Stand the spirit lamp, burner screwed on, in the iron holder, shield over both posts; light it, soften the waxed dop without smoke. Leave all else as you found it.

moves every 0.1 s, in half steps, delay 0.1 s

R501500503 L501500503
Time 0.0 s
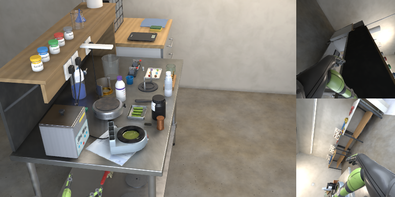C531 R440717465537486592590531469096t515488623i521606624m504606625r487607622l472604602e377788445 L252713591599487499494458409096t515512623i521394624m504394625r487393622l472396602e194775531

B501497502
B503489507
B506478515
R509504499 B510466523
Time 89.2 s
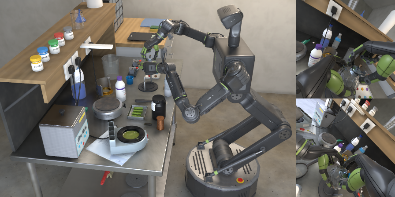C531 R499710716492600497407491465040t515519624i523574625m506574625r490541565l479539559e549690792 L498720711498543590600500502072t516500624i523414626m505412626r489457556l478459551e553744612

R501496498505406504500 Lt502459495
R503496499505406504500
R503498499507404504500e485514482
R503498499507404504500
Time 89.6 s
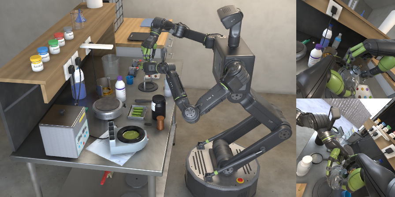C531 R499709716492600496452492413040t515519624i523574625m506574625r490540566l478539560e551696795 L498720711498543590600500502072t515500624i523414626m505412626r489457556l478459551e553744612

R503496499507406504500
R501498498509406505500
R501498498507412504500
R503496497505442504500
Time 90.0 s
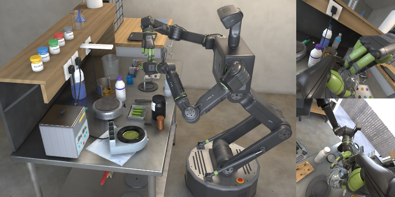C531 R499709716492600496518497402040t515519624i523574625m506574625r490540566l478539560e544697786 L498720712498543590600500502072t515500624i523414626m505412626r489457556l478459551e553744612

hold
hold
hold
hold
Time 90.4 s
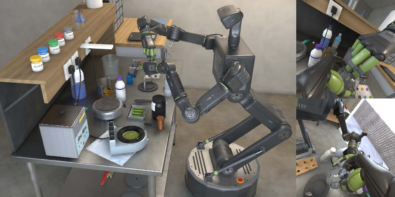C531 R499709715491600496535499406040t515519624i523574625m506574625r490540566l478539560e541696780 L498720711498542591600500502072t515500624i523414626m505412626r489457556l478459551e553744612

hold
R500500500
hold
hold
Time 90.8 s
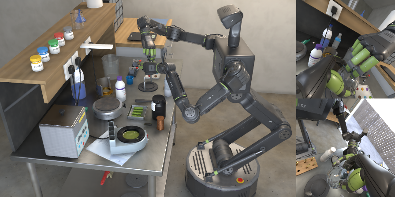C531 R499709716491600496535499406040t515519624i523574625m506574625r490540566l478539560e541696780 L498720711498542591600500502072t515500624i523414626m505412626r489457556l478459551e553744612

Lt502459495
hold
hold
Rt500505500i500496500m500496500
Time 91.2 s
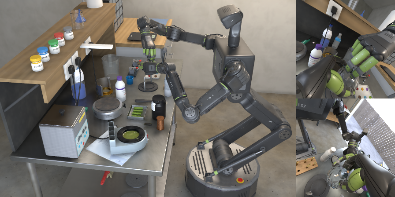C531 R499710716491600496535499406040t515519624i523574625m506574625r490540566l478539560e541696780 L498720711498542591600500502072t515500624i523414626m505412626r489457556l478459551e553744612

hold
Rt500505500i500496500m500496500
Rt500504500i500496500m500496500
Rt500504500i500495500m500496500
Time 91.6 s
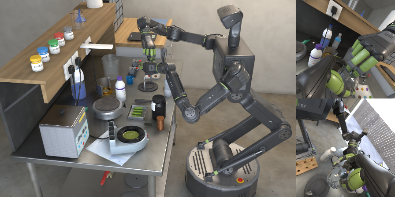C531 R499710716491600496535499406031t515524624i523570625m506570625r490540566l478539560e541696780 L498720711498543590600500502072t515500624i523414626m505412626r489457556l478459551e553744612

Rt500504500i500501500m500496500
Rt500501500i500499500m501500500
Rt501513497i499493498m500495498r500500499l501500499
Rt502523493i499487497m500490496r500500497l501500497
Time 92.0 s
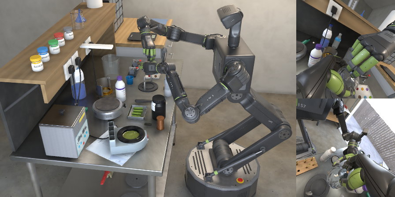C531 R499709716491600496535499406027t515526625i524569625m506568625r490540566l479539559e541696780 L498720711498543590600500502072t514500624i523414626m505412626r489457556l478459551e553744612

Rt502523492m499489495
Rt502523493i498487497m500488496r500500497l501500497
Rr500500497
Ri498486496r500500497l500500498
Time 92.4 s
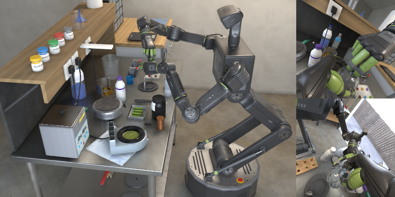C531 R499709716491600496535499406025t515528624i524568626m506567625r490540562l479540556e541696780 L498720711498542591600500502072t514499624i523414626m505412626r489457556l478459551e553744612

Rt502523492i498487496r500500497l500500498
hold
Rm499489496r500501497l500501498
R503498499
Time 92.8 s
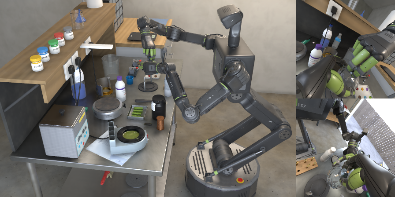C531 R499710716491600496535499406025t515527624i524567625m507567625r490540559l479540554e541696780 L498720711498542591600500502072t514500624i523414626m505412626r489457556l478459551e553744612

hold
Rr499501499l500501499
hold
hold
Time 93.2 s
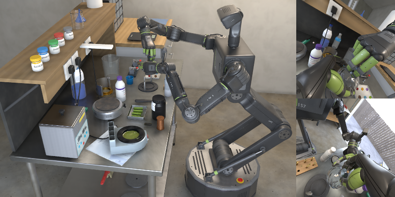C531 R499710716491600496535499406025t515528624i524567625m506567625r490541557l478541552e541696780 L498720711498542591600500502072t514499624i523414626m505412626r489457556l478459551e553744612

R504498499496538499500r500502499l500501499
R504498499495576496500e531506559
R506498502493590496500t504525492i498486496m500488495
R504498501491590497500t504528490i498485495m500486494
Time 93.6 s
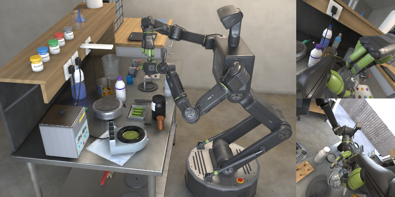C531 R499710716492600497500497400024t514528624i524567625m506567625r490543556l478542551e544697786 L498721711498542591600500502072t514499624i523414626m505412626r489457556l478459551e553744612

R503498499491592497500t505531488i498483495m500485494
R503498497492592497500t505533487m500484494
R503500497492592497500e517474518
R503498497492586497500i497483494
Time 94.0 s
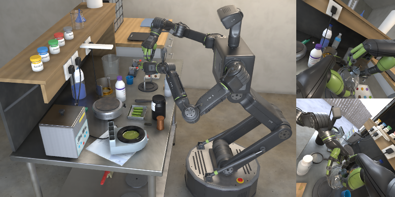C531 R499710716491600496438492422024t514528624i525567625m507566625r490543556l478542551e551696795 L498720712498543590600500502072t514499624i523414626m505412626r489457556l478459551e553744612

R503498497494554498500
hold
R503498499500504500500t506530489i496485495m499486494 Lt505459495
Rt505523492i497488496m499489495
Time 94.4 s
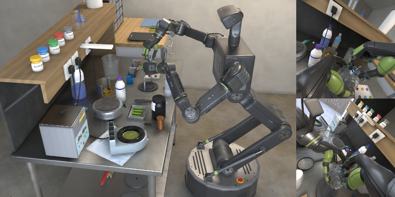C531 R499710716491600496416490447024t514527624i525566625m507566625r490543556l478542551e552692796 L498720711498543590600500502072t514499624i523414626m505412626r489457556l478459551e553744612

hold
Rm499489496
hold
hold
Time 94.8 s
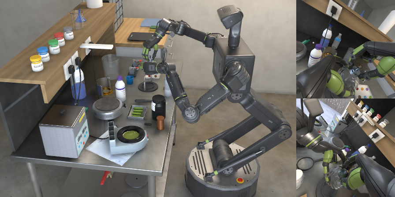C531 R499710716491600496416490447024t515527624i524567625m506566625r490543556l478542551e552692796 L498720711498543590600500502072t514500624i523414626m505412626r489457556l478459551e553744612

R503498497
hold
hold
hold
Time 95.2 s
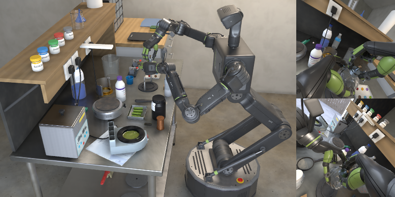C531 R499710716491600496416490447024t515527624i524567625m506566625r490543556l478542551e552692796 L498720711498543590600500502072t514500624i523414626m505412626r489457556l478459551e553744612

R503498499498510499500
R503498499498520499500 Lt506458495
R503498499498524499500t504525491i498486496
R503498497498526499500t504528490i497485496m500487495
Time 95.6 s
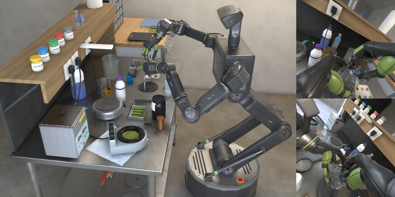C531 R499710716491600496411490455024t515527624i524567625m506566625r490543556l478542551e551691795 L498720711498543590600500502072t514500624i523414626m505412626r489457556l478459551e553744612

R503500497498526499500t504531488i497483495m500485494
R503500499498524499500t505532487i497482494m500484493
R503500499498524499500
R503498499498524499500e494486487
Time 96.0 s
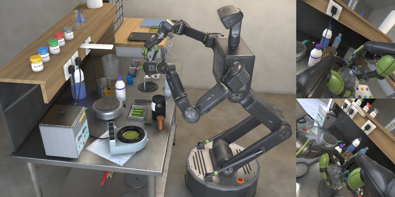C531 R499710716491600496405490472024t515528624i524567626m506566625r490543556l478542551e550690793 L498721711498543590600500502072t515500624i523414626m505412626r489457556l478459551e553744612

R503498499498524499500
R503498497498524499500
R503500497499524497500
R501500498498526499500
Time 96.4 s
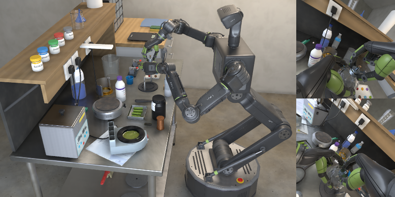C531 R499710715492600496401491492024t514528624i524567625m507567625r490543556l478542551e548687790 L498720711498543590600500502072t515500624i523414626m505412626r489457556l478459551e553744612

R501500498498526499500
R503498499498524499500
R503498499500518500500
R503498499500512500500
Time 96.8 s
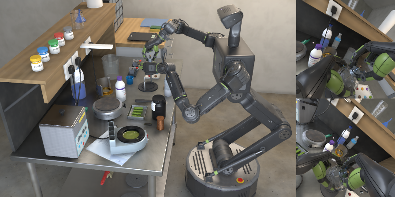C531 R499710715491600496401492507024t512528624i524567625m507567625r490543556l478542551e547686787 L498720711499542591600500502072t514500624i523414626m505412626r489457556l478459551e553744612

R502498501500510500500t510532487
R502500501498510499500
R503500499498510499500
R503498499500500500500 L503498499500500500500
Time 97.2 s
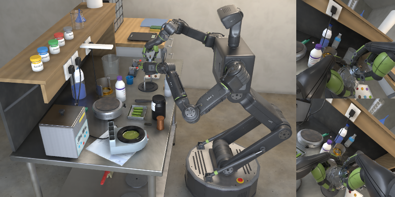C531 R499710715491600495401492514024t512528624i524566625m507567625r490543556l478542551e546685786 L498720711499543590600500501072t514499624i523414626m505412626r489457556l478459551e553744612

Rt512532487 L503496499
hold
hold
hold
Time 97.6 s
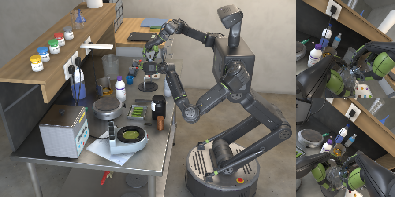C531 R499710715491600496401492512024t513528624i525567625m507567625r490543556l478542551e546685786 L498720711499543590600500501072t515500624i523414626m505412626r489457556l478459551e553744612

Lt505461496i498519498m501520496
Lt502481500i499509500m500510499
Rt512533487m498483493 Lt500501500i500499500m500499500
Lt500502500i500498500m500498500
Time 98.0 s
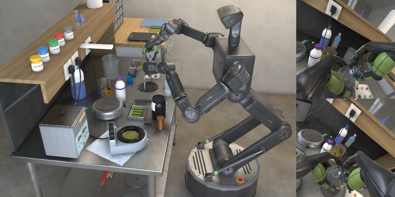C531 R499710715492600496401492512024t513528624i524567625m507567625r490543556l478542551e546685786 L498720711499543590600500501073t514500624i523414626m505411626r489457556l478459551e553744612

Lt501504500i500495500m500496500
Lt501509499i500487500m500487499r500501502l500501502
Rt500533487i497481494m500489495 Lt501511499i500484499m501482499r500502504l500501503
L503500499t501507499i500489498m501488499r501503504l501503504
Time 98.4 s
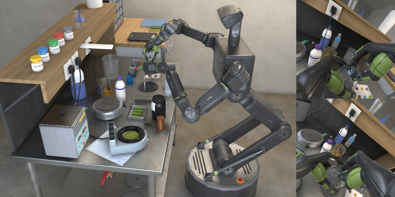C531 R499710715492600496401492513022t525528624i523568625m505563624r490543556l478542551e546685786 L498720711499542591600500501092t514508624i523403626m505400626r490458557l478459552e553744612

Rt495532487i498480493 Li500495499m501497500r500501505l501501505
Lr500500504
Rt495531487 Lt500499500m500501500r500500504l500499503
Lr500500502l500500502
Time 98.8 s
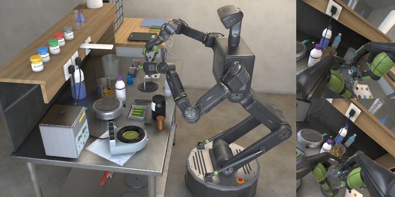C531 R499710715491600496401492513023t522528624i523568626m504564624r490543556l478542551e546685786 L498720711499543590600500501096t515513623i523395625m506393626r490459563l478461557e553744612

Rt496531487m501488495 Lr500500502
hold
Ll501500501
hold
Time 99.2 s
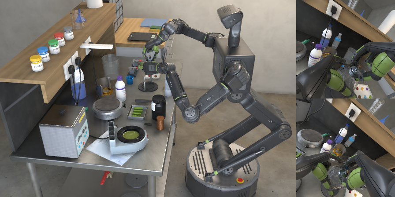C531 R499710715491600496401492513024t517528624i523567625m505565625r490543556l478542551e546685786 L498720711499543590600500501096t515512623i523395624m506394625r490459566l478461559e553744612

Rt500524492i498486496m501490496
Rt500522492
hold
Ri498487496
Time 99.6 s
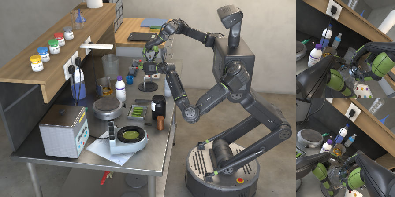C531 R499710715491600496401492513024t515527624i524567625m506566625r490543556l478542551e546685786 L498720711499543590600500501096t515512623i523395624m506394625r490459566l479461560e553744612

hold
hold
L504496501
hold
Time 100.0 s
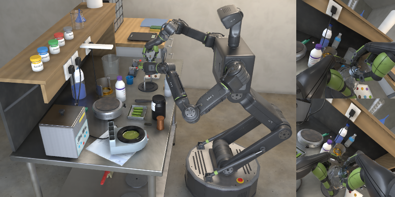C531 R499710715491600496401492513025t515527624i524567625m506566625r490543556l478542551e546685786 L498720711499543590600500501096t515512623i523395624m506394625r490459566l479461560e553744612

hold
hold
hold
hold
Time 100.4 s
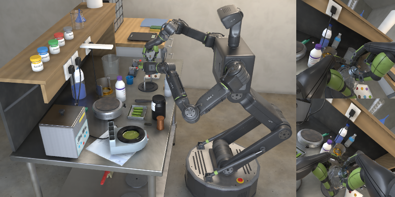C531 R499710715491600496401492513025t515527624i524567625m506566625r490543556l478542551e546685786 L498720712499543590600500501096t515512623i523395624m506394625r490459566l479461560e553744612

hold
hold
hold
hold
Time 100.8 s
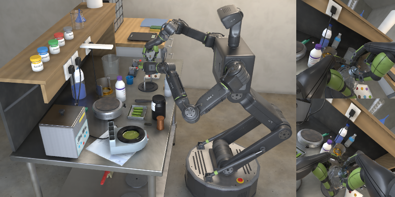C531 R499710715491600496401492513025t515527624i524567625m506566625r490543556l478542551e546685786 L498720712499543590600500501096t515512623i523395624m506394625r490459566l479461560e553744612

hold
hold
hold
hold
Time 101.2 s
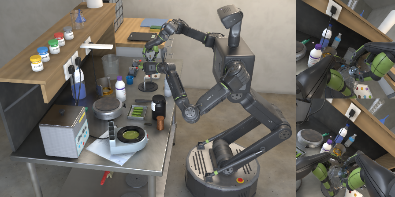C531 R499710715491600496401492513025t515527624i524567625m506566625r490543556l478542551e546685786 L498720712499543590600500501096t515512623i523395624m506394625r490459566l479461560e553744612

hold
hold
hold
hold
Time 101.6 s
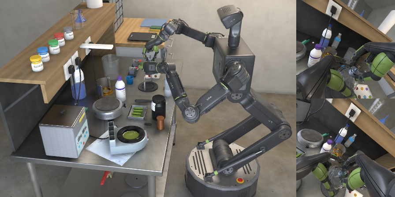C531 R499710715491600496401492513025t515527624i524567625m506566625r490543556l478542551e546685786 L498720712499543590600500501096t515512623i523395624m506394625r490459566l479461560e553744612

hold
hold
hold
hold
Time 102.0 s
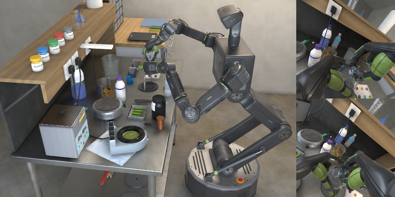C531 R499710715491600496401492513025t515527624i524567625m506566625r490543556l478542551e546685786 L498720712499543590600500501096t515512623i523395624m506394625r490459566l479461560e553744612

hold
hold
hold
hold
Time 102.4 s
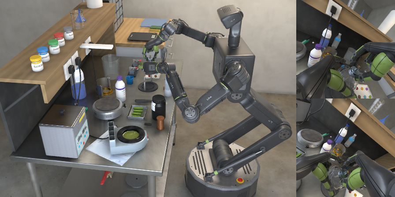C531 R499710715491600496401492513025t515527624i524567625m506566625r490543556l478542551e546685786 L498720712499543590600500501096t515512623i523395624m506394625r490459566l479461560e553744612

hold
hold
hold
L503498473
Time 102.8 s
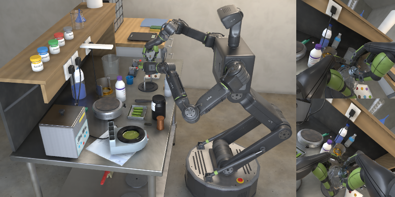C531 R499710715491600496401492513025t515527624i524567625m506566625r490543556l478542551e546685786 L498720712499543590600500501096t515512623i523395624m506394625r490459566l479461560e553744612

L503498446
L504498432
R500498500500498500500 L504496432499500502500
R490514516503490497500 L508492427492500506500
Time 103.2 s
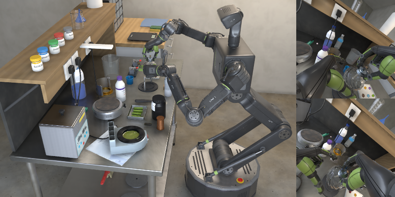C531 R499710715491600496401492513025t515527624i524567625m506566625r490543556l478542551e546685786 L498720701499543590600500502096t515512623i523395624m506394625r490459566l479461560e556744605

R478530533505480491500 L512488422482500509500
R475540544506476489500 L514482414473498510500
R478538541505478491500t502525492i498487496m500489495 L516478410470498513500
R487522525504486495500t502528490i498485495m500487494 L516478408468498514500
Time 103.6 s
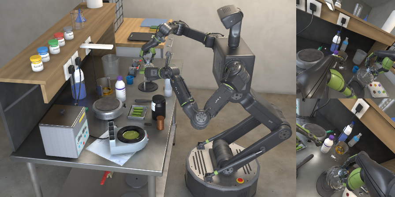C531 R495717722498600499400498499025t515527624i524567625m506566625r490543556l478542551e548690791 L500718683494555583600507502096t515512623i523395624m506393625r490459566l479461560e561738591

Rt503531489i498483495m499486494 L518480409468500514500e536446436
Rt503529489i498484495 L517478406468500514500
R503496499t502523493i498488497m500490496 L517478406468498514500
L517480411468498514500
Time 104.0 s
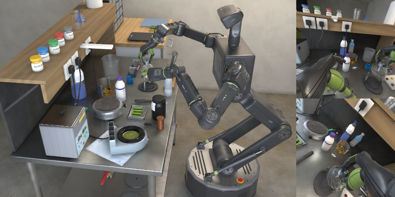C531 R494719724500600500400500494024t515527624i524567625m505566625r490543556l478542551e550692793 L503715662486572568598518500096t515512623i523395624m506393625r490459566l479461560e569727577

Ri498487496 L517480411468498514500
L516480410468498514500
L516480408468498514500
L517482411466498514500
